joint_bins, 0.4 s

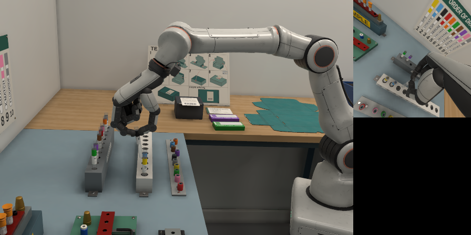R joints -29 22 71 -23 68 -11, 653 335 127, -11 -6 -99, 92 38 -12, 0, tips 24 51 154, 26 79 156, 9 64 89, -15 61 79, -31 60 72. Torso joints 337. Camera 268 1184 514, 29 -90 -33, -95 -32 6

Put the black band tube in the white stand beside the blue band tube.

126 124 137 128 124 133 0 128 128 128 128 128 128 128 128 128 128 128 128 128 128 128 128
